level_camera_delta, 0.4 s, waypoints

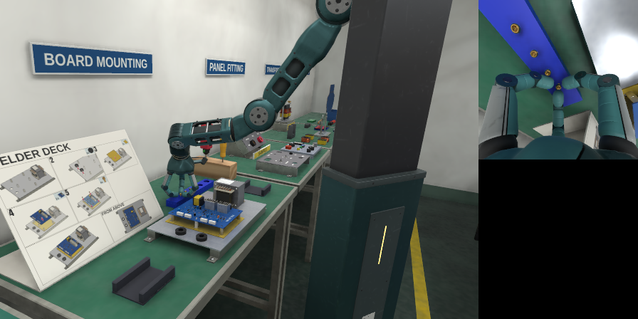R -180 449 1080, 0 100 0, 9 0 -100, 16, tips 0 -17 136, 14 8 136, -15 8 136. Base. Camera 1270, 2 27 96, 100 -6 0

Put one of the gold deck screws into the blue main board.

R501501500500500500495t500504500i497499500m503499501 B500500500
